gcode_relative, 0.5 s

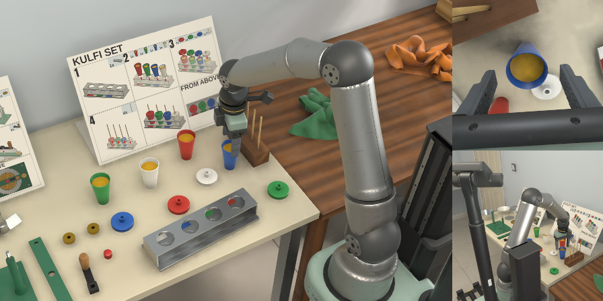R 121 -461 97, 0 0 -100, 26 97 0, 72. Base. Camera 759 550 1299, -37 -59 -72, -87 49 4

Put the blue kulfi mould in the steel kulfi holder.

G91 G1 X-1.3 Y-0.5 Z-22.1
